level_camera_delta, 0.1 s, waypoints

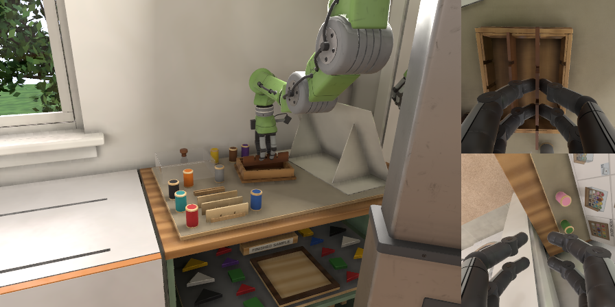R 632 244 1168, -13 96 26, -99 -14 1, 24, tips 18 -20 147, 18 20 147, -18 20 147, -18 -20 147. L 125 405 1056, 7 100 2, 16 1 -99, 0, tips 18 6 146, 18 -8 146, -18 -7 146, -18 6 146. Base. Camera 494, 0 35 94, 100 -1 0

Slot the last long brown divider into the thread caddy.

R500500500499500501499t500500499i500500500m500500500r500500500 L497507500500500500500t500478487i500531481m500530481r500472482 B500500500
